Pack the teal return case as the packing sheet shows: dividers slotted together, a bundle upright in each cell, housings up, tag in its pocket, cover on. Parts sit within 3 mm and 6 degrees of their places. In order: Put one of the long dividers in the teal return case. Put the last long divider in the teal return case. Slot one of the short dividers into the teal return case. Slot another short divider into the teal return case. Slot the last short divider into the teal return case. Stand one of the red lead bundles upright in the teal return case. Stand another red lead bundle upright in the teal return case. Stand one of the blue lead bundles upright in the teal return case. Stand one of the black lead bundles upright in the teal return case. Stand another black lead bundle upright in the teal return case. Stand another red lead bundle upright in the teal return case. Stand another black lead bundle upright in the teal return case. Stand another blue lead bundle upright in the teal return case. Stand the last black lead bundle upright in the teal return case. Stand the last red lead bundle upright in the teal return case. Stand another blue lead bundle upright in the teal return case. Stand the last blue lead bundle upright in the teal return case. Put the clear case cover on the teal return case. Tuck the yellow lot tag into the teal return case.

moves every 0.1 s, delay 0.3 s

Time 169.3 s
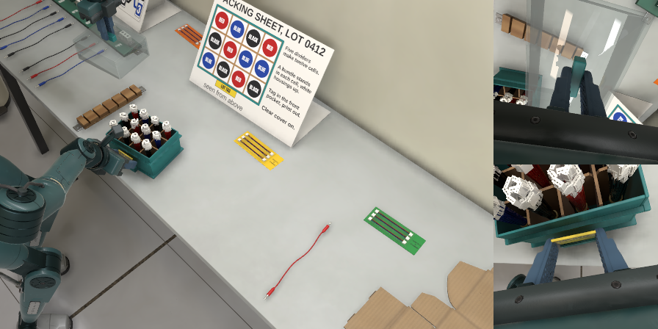C552 R418777467528578557583510445048e400697369 L403734543500600500556500583013e338686581

R499504501495500499500
R500505501496500500500
R500505501498500501500
R500503500499500501500
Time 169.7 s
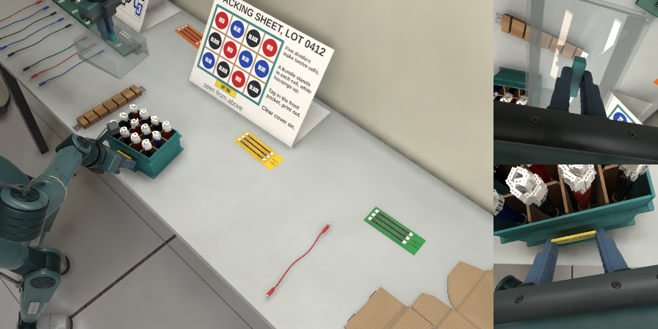C552 R417778467532579552583502444048e400699371 L403734543500600500556500583013e338686581

hold
hold
R500501500500500500517
hold
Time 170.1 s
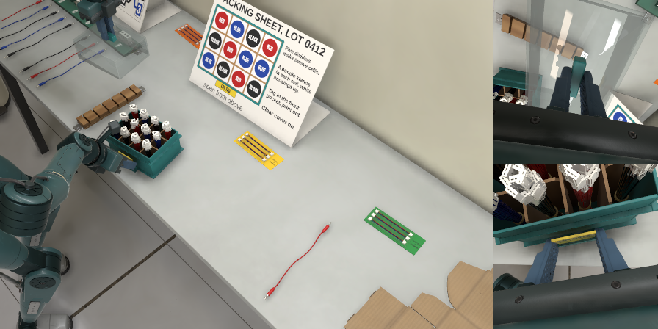C552 R417780468532581549583501444048e401699374 L403734543500600500556500583013e338686581

hold
hold
R498495497 L502500490
R494486492 L507500473
R492478486e496483484 L511499459
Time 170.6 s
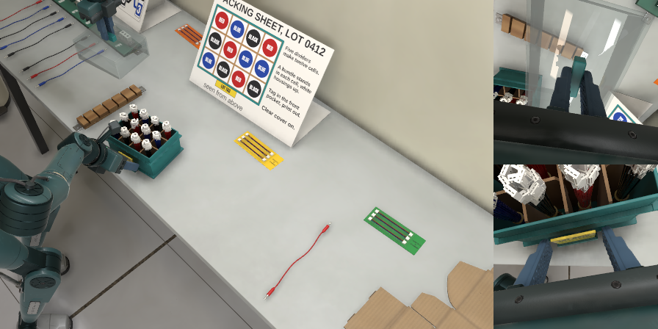C552 R417780468532581549583501444065e401699374 L403734543500600500556500583013e338686581

R492474480e493478478 L512499451
R494472472500500501494 L512499449499500500500
R496471464 L513499448
R498472459 L513499447e533498467
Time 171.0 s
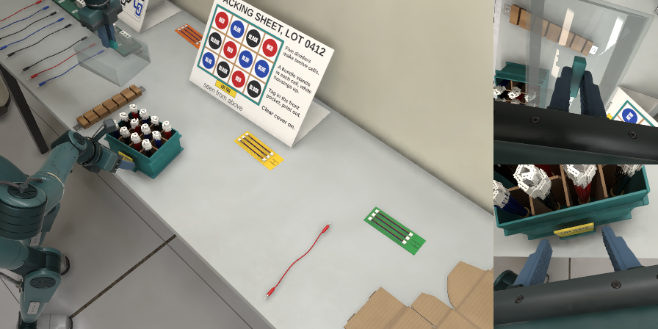C552 R415774464532581549583501444065e400695370 L406734533500600500556499583013e345686576

R501473456e463484455 L513500447500500500500e531496465
R502475454 L513500451
R503476454 L512499455
R504477454 L508498467
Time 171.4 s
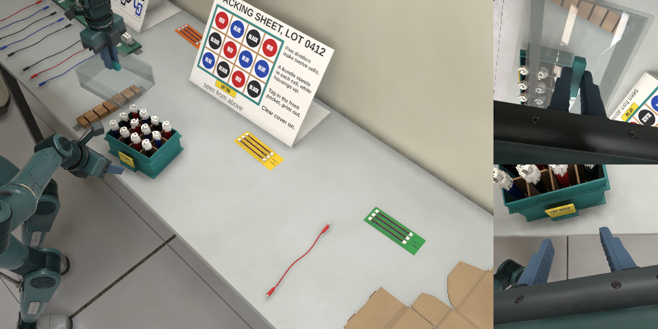C552 R413763451532581549583501444059e391685353 L411734513500600500556500583013e360686563

R505479454 L503499485
R505479454
R506479453500500500500
R506481454 L500500501
